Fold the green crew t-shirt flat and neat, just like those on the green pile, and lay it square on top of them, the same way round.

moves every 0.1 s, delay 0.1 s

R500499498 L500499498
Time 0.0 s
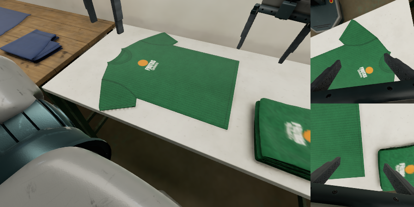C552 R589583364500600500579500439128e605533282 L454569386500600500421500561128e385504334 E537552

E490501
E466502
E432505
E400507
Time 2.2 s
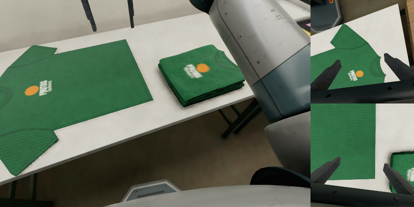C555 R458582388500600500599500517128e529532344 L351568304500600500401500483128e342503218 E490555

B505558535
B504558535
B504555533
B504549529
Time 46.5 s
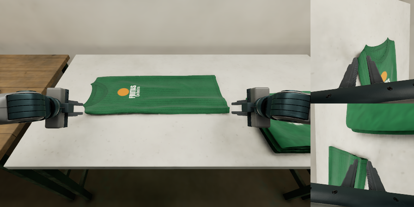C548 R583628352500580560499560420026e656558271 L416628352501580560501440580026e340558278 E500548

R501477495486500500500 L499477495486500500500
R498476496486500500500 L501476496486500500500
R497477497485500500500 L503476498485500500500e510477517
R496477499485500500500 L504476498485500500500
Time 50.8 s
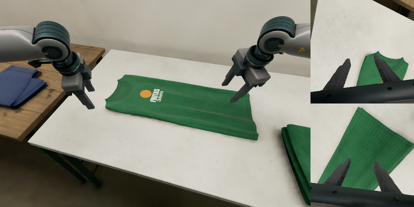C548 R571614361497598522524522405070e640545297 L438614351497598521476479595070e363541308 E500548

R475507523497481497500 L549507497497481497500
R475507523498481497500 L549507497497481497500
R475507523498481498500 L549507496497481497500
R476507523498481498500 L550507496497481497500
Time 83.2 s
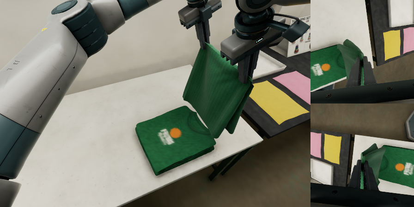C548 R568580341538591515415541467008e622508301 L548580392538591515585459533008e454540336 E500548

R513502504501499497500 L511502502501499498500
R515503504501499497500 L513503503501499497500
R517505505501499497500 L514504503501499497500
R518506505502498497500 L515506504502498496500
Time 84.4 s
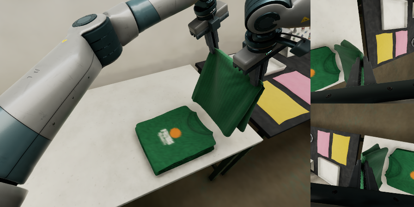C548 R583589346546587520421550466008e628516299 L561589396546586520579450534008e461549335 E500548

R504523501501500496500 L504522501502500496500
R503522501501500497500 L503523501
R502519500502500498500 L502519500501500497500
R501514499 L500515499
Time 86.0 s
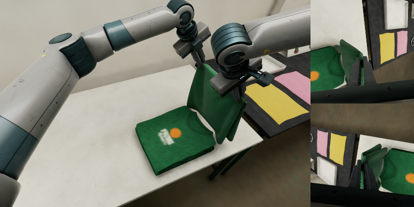C548 R570602340550584522423555467008e614518312 L548602390550584522577445533008e437559338 E500548

R479502490 L479502489
R479502490 L479502490
R479502490 L480502490
R479502490 L479502490
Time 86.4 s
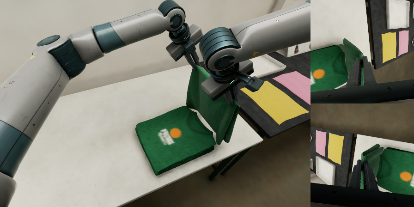C548 R563602337550584522423555467008e608517316 L541603388550584522577445533008e430560338 E500548

R480503490 L480502490
R481503490 L480502490
R482502491 L482502491
R484502492 L484502492
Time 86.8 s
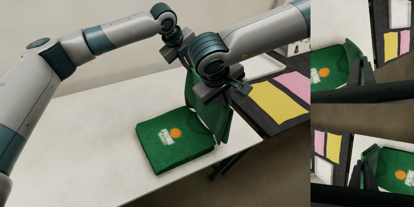C548 R557604334550584522423555467008e602517320 L535604385550584522577445533008e423562337 E500548

R486501493 L486502492
R488501493 L488501493
R490501494 L491501494
R492500495 L493500496
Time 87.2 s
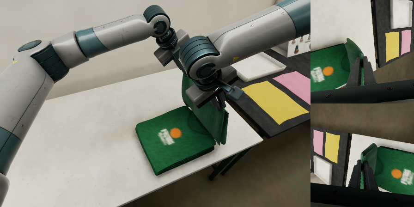C548 R553604332550584522423555467008e597517322 L531605383550584522577445533008e419563337 E500548

L495500497
hold
R499499499
hold
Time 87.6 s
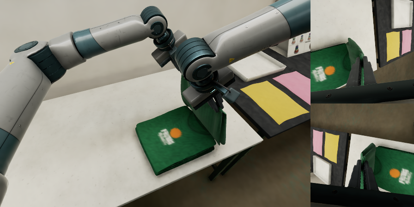C548 R552605332550584522423555467008e596517322 L530605382550584522577445533008e418563336 E500548

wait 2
R498500498e498498500 L498499498
R496502497 L496500497
R493503496 L493502496e494499499
R490505494 L491504495e491501498
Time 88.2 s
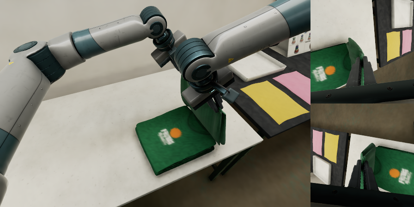C548 R551605331550584522423555467008e595517323 L529605382550584522577445533008e417563336 E500548

R487506493 L488506494
R485508492 L485508493
R483510491 L482510491
R481512490 L481511490
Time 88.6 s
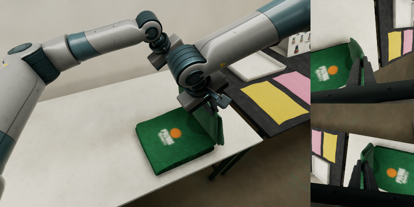C548 R547608329550584522423555467008e589518325 L525608380550584522577445533008e412565335 E500548

R479513490 L479512490
R478513490 L479513489
R479514489500500499500 L478514489501500499500
R479515489 L479515489
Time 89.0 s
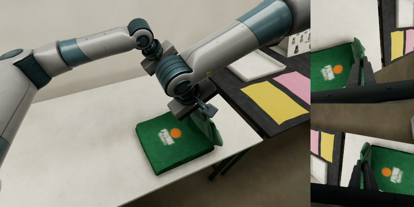C548 R540613327550584522423555467008e581522329 L518613377551583522577445533008e405568333 E500548

R480515489501500499500 L479515489
R479516489 L480516489
R480516490501500499500 L480516490500501499500
R480517490 L480516490
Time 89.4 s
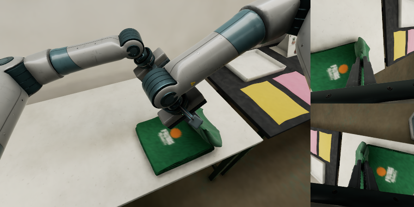C548 R533618324552583522424556467008e571526333 L511618374551583523576444533008e398572330 E500548

R480517490 L480517490500500499500
R480517490501500499500 L481517490500500499500
R481517490 L481517490501500498500
R482517490501500499500 L481517490
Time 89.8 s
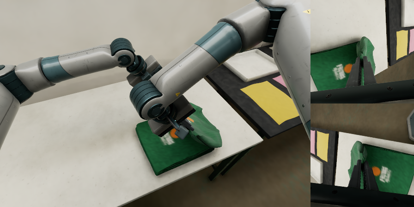C548 R527624321553582523425557468008e561532335 L505624372553582523575443533008e391576326 E500548

R482518490501500499500 L481518490
R482519490e471516502 L482518490501500498500
R482519490501500499500 L483519491
R482519491501500499500 L483518491501500498500
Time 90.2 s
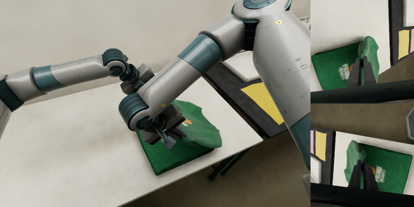C548 R521630318554581523426559468008e551537336 L499630369554581524574441532008e384580321 E500548

R483519491501500498500 L483519491
R484519491 L483519491
R484520491 L484520491501500498500
R484520491501500499500 L485520491
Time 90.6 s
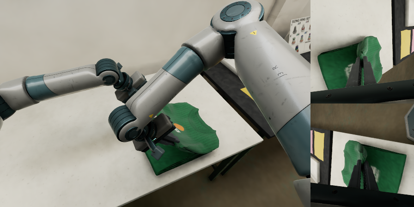C548 R515637316556580524427561469008e543543336 L493636367555580524573440532008e379584316 E500548

R484521491501500499500 L485521491501500498500
R485521492501500498500 L485520492
R486522492 L485521492501500498500
R486522492501500498500 L486522492501500498500
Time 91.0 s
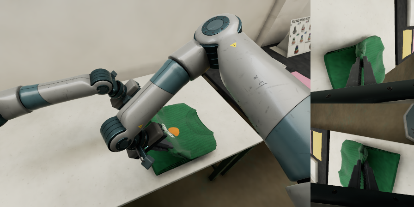C548 R510644314557578525428562469008e534550335 L488643364557578525572438531008e373588311 E500548

R487522492 L487523492501500498500e487509485
R487522493501500498500 L488523493501500498500
R488523493501500498500 L488523493501500498500
R489523494 L489523494501500498500
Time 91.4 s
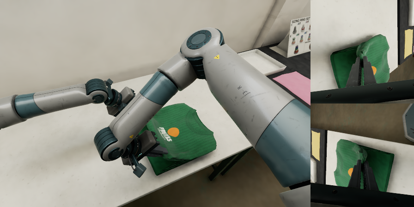C548 R506651312559577525430564470008e527557334 L484651362559577526570436531008e369592306 E500548

R490524494501499498500 L490523494501500498500
R491523494 L491523494501500498500
R492522495501500498500 L493521495501500498500
R494519496502500499500 L494519495501500498500
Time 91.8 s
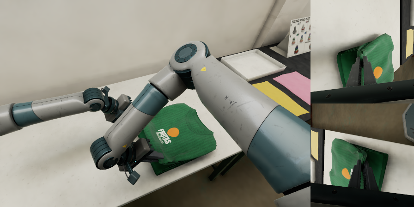C548 R502659310561575526431566470008e521564331 L481659361561575526569434530008e367595302 E500548

R495517496501500499500 L495516496501500498500
R496514497501500499500 L496514497501500498500
R497511497501500499500 L497511498
R498508498 L498508498501500499500
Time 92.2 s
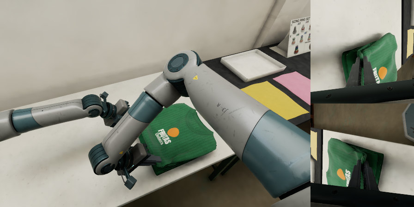C548 R501665309562574527432568471008e518568330 L479664360562574527567432529008e366598299 E500548

R499505498 L499505498
hold
hold
hold
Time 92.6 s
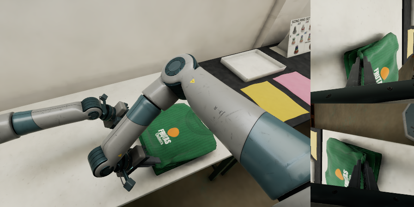C548 R500666309562573527433568471008e517570329 L478666360562573527567432529008e365598298 E500548

hold
hold
R502499499 L502499499
R503500499 L503499499
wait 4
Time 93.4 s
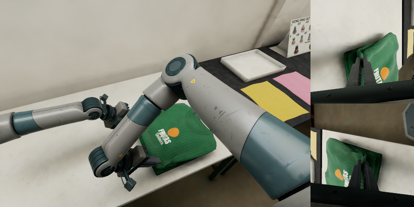C548 R501666309562573527433568471008e517570329 L479666360562573527567432529008e366599299 E500548

R502496500 L502496499
R503493500 L504493499
R505489501 L505489500500501501500
R506487501499500501500 L506487501499501501500
R507484502 L507483502499500502500
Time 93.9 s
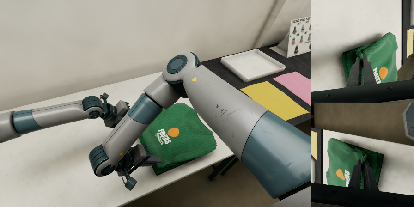C548 R502664310562574527432568471008e519568330 L480664360562574527568432529008e366598300 E500548

R508481503499500502500 L509481502499500502500
R510478503499500502500 L511478502499500502500
R512475504499500502500 L512475503499500503500
R514473505499500502500 L513473504499500503500
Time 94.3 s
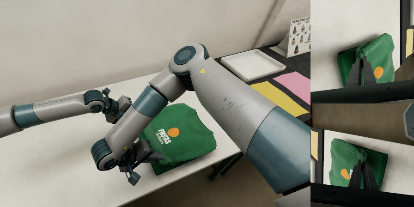C548 R504657311560575526431566470008e524562332 L482657361560575526569434530008e368595303 E500548

R515471505499500503500 L515470505499500503500
R516470506499500503500 L516470506499500503500
R516469506499500503500 L517469506499500503500
R517470506 L517470506499500503500
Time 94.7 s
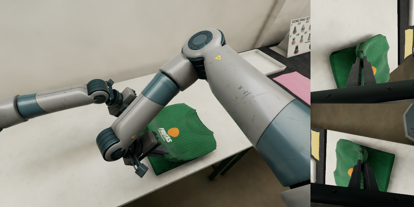C548 R509648313557578525429563469008e532553335 L487648363558578525571437531008e372590309 E500548

R517470506499501502500 L518470506499500503500
R518471506e529472504 L518470506
R519471507499501502500e529472502 L519471506499500502500
R520472507499500502500 L520471507499500502500
